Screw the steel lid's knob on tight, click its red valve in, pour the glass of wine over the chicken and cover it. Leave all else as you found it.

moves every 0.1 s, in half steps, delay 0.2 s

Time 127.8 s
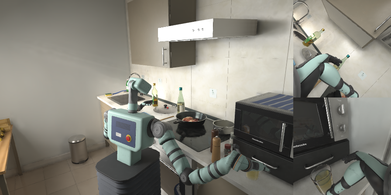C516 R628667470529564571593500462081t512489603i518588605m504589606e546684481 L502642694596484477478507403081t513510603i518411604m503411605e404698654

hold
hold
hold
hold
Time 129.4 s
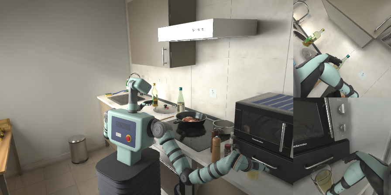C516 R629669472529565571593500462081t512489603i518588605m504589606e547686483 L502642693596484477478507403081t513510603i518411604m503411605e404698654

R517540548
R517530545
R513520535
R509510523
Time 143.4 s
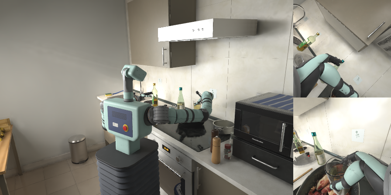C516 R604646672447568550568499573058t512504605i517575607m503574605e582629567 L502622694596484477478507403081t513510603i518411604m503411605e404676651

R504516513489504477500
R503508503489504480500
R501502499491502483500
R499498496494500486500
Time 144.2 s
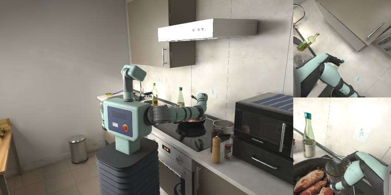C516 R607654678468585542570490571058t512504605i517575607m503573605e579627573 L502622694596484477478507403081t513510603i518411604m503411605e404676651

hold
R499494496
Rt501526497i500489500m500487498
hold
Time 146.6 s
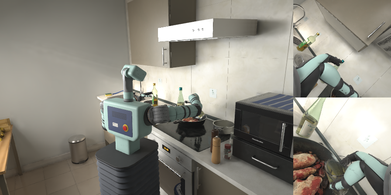C516 R607662678510598519562479575058t513504605i517574607m503573605e576625578 L502622694596484477478507403081t513510603i518411604m503411605e404676651

R493496499493500484500
R493496499493500487500
R494496500493500487500e490492516
R494496500491500486500
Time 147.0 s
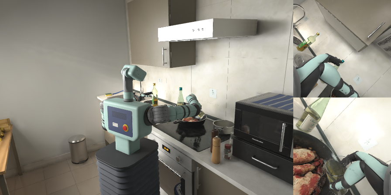C516 R606663678521597513560477577058t513504605i517574607m503573605e575625580 L502622694596484477478507403081t513510603i518411604m503411605e404676651

R493498499491500486500
R493498499491500486500
R493496499491500486500
R493498499493500487500
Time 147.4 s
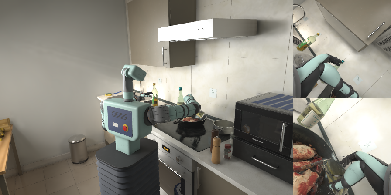C516 R606663679531595507557475578057t514504605i517574607m503573605e573624582 L502622694596484477478507403081t513510603i518411604m503411605e404676651

R493498499494500486500
R493498499491500486500
R494498500491500486500
R493498501491500486500
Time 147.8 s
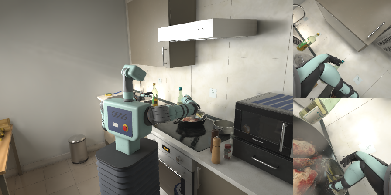C516 R605664679541591502555474579057t514504605i517574607m503573605e571624585 L502622694596483477478507403081t513510603i518411604m503411605e404676651

R492496500491500486500
R493494499494500486500
R492494500494500486500
R492494500491500486500
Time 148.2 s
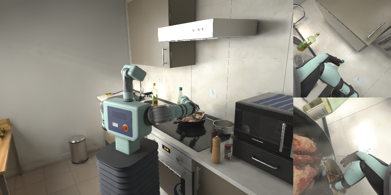C516 R604664679551586496552473581057t514504605i517574607m503573605e568624587 L502622694596483477478507403081t513510603i518411604m503411605e404676651

R494494500491500486500
R492496500491500486500
R492496500491500486500
R492494500491500483500
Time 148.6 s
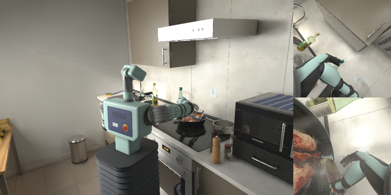C516 R603664680560580491549472583057t514504605i517574607m503573605e565625590 L502622694596483477478507403081t513510603i518411604m503411605e404676651

R492494500490500482500
R490492501489500480500
R489490500489500480500
R486490503489500480500
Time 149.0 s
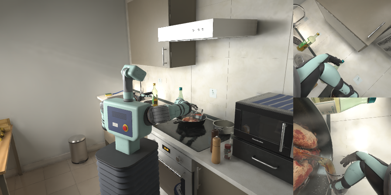C516 R602663681569571486545473585057t514504605i517574607m503573605e561625593 L502622694596483477478507403081t513510603i518411604m503411605e404676651

R489490503489500477500
R487490501487500476500
R489492500486500477500
R493494499491500486500
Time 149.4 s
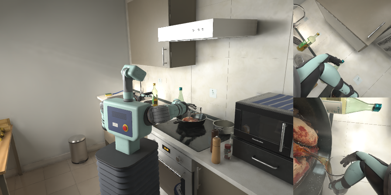C516 R599661682580556480541473587057t514504605i517574607m503573605e555626597 L502622694596483477478507403081t513510603i518411604m503411605e404676651

hold
hold
hold
hold
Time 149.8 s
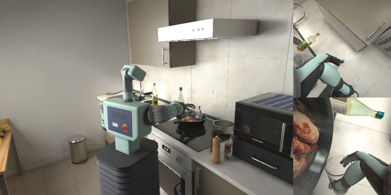C516 R598661683585548477538474589057t514504605i517574607m503573605e553627599 L502622694596483477478507403081t513510603i518411604m503411605e404676651

hold
hold
hold
hold
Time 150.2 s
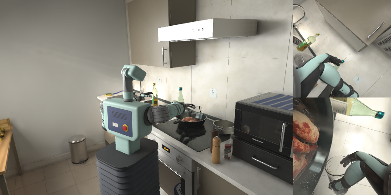C516 R599661683585548477538474589057t514504605i517574607m503573605e553627599 L502622694596483477478507403081t513510603i518411604m503411605e404676651

R501498493
hold
hold
hold
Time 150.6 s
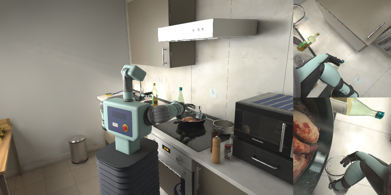C516 R599661682585548477538474589057t514504605i517574607m503573605e553627598 L502622694596483477478507403081t513510603i518411604m503411605e404676651

hold
hold
hold
hold
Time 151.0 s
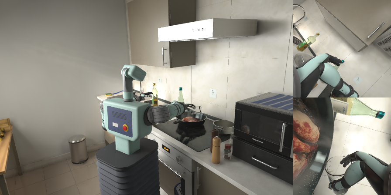C516 R599661682585548477538474589057t514504605i517574607m503573605e553627598 L502622694596483477478507403081t513510603i518411604m503411605e404676651

hold
hold
hold
hold
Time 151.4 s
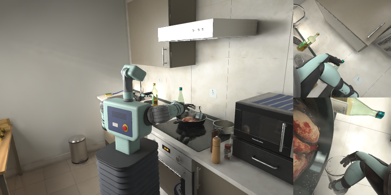C516 R599661682584548477538474589057t514504605i517574607m503573605e553627598 L502622694596483477478507403081t513510603i518411604m503411605e404676651

hold
hold
R503496494504500507500
R506498494509500514500e511490494
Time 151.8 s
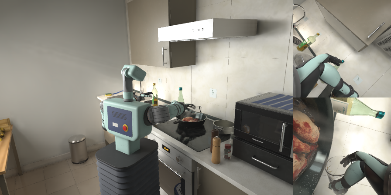C516 R599661682584548477538474589057t514504605i517574607m503573605e553627598 L502622694596483477478507403081t513510603i518411604m503411605e404676651

R508498491511500517500e517488491
R511498489514500523500e525490486
R511500489517500528500
R514502489517500531500
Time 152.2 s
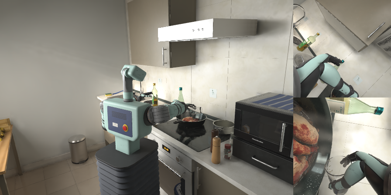C516 R600662682578559481541473587057t514504605i517574607m503573605e558625596 L502622694596483477478507403081t513510603i518411604m503411605e404675651

R514500489517500531500
R514500489518502530500
R513496487518500530500
R511492489518500532500
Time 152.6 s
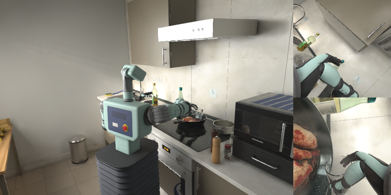C516 R603664681562578490548472583057t514504605i517574607m503573605e565624590 L502622694596483477478507403081t513510603i518411604m503411605e404675651

R511492489518500532500
R513492490517500531500
R513490490517500531500
R511492489520500531500
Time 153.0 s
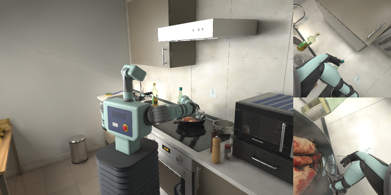C516 R605663679541591501555474579057t514504605i517574607m503573605e571624585 L502622694596483477478507403081t513510603i518411604m503411605e404675651

R510490490520500531500e520498477
R508486491517500531500e514492480
R506482491517500531500e511500483
R504478493520500531500e510504484
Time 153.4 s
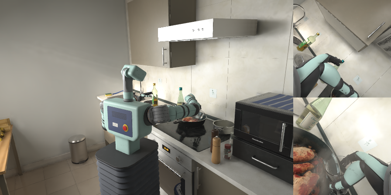C516 R607662678518597514561478576057t514504605i517574607m503573605e575623579 L502622694596484477478507403081t513510603i518411604m503411605e404676652

R504480493518500530500e508506489
R503478494517500531500e506502491
R503480494518500532500
R503476492517498531500
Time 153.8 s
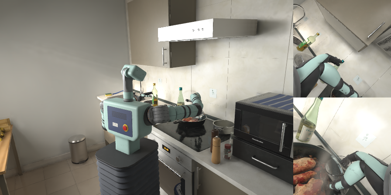C516 R607659678494596528566483573057t514504605i517574607m503573605e578624576 L502622694596484477478507403081t513510603i518411604m503411605e404676651

R499466484517496531500
R493456479517494531500
R490450473516490530500
R487446470516488530500
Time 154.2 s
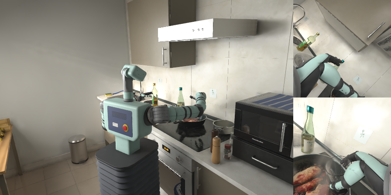C516 R607653677470587539568490573057t513504605i517574607m503573605e580625571 L502622694596484477478507403081t513510603i518411604m503411605e404676651

R486444466514488531500
R484438459514488531500
R483432443511490525500
R481430428507490516500
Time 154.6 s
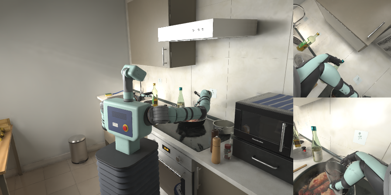C516 R604640670448572545563497577057t513504605i517574607m503573605e584626564 L502622694596484477478507403081t513510603i518411604m503411605e404675651

R480432418503490508500
R480436412
R480444410500496500500
R483448407
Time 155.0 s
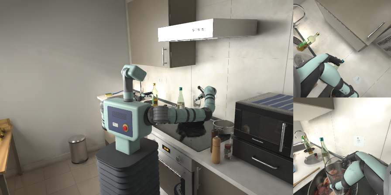C516 R600626654438564545559500581057t513504605i517574607m503573605e589623548 L502622694596484477478507403081t513510603i518411604m503411605e404675651

R484452405499500501500
R484458402499504501500
R486462398499506501500
R486464398499506501500e481458400
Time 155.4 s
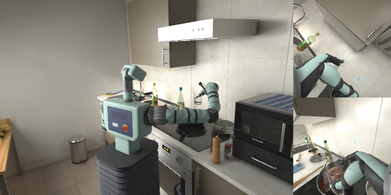C516 R596615634438564546559499580057t513504605i517574607m503573605e591618527 L502622694596484477478507403081t513510603i518411604m503411605e404675652

R488468398497508500500
R490474400499510499500
R491484424500508500500
R493490451499504501500
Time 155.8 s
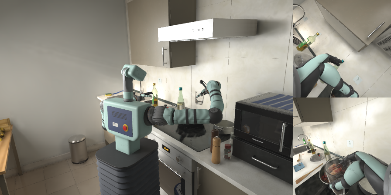C516 R595608612442564550565500576057t513504605i517574607m503573605e584607502 L502622693596484477478507403081t513510603i518411604m503411605e403675651

R496492462497504500500e465452459
R496492465497504500500e462448465
R490492468e480492475
R489492455499504501500e497556472
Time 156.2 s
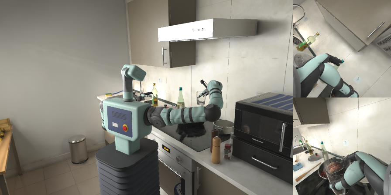C516 R594606600444564553569500573057t513504605i517574607m503573605e576596492 L502622694596484477478507403081t513510603i518411604m503411605e404676652

R493490422500512500500
R498490397500518500500
R502492390500522500500
R501496391499522499500
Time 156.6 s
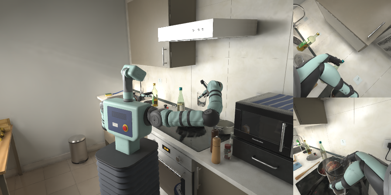C516 R593605587448564557574500568057t513504605i517574607m503573605e573614484 L502622694596484477478507403081t513510603i518411604m503411605e404675652

R501500394497522500500
R504504397499524501500
R508510398499524501500
R511514398497526500500t502527497e442532459
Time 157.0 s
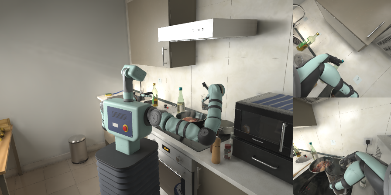C516 R595605563459564565585500553057t513504605i517574607m503573605e563629474 L502622693596484477478507403081t513510603i518411604m503411605e404675652

R512520400497528500500
R514524401497530500500
R518528402500530500500
R524532405500532500500
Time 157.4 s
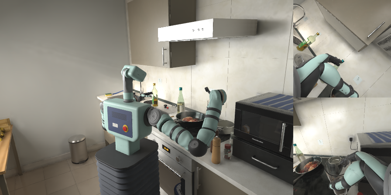C516 R599610541474564572594500534057t513504605i517574607m503573605e550637466 L502622693596484477478507403081t513510603i518411604m503411605e404676652

R525538409497532500500
R529544414499532501500e462542502
R535548419500534500500e469550511
R538554425500536500500e473550516
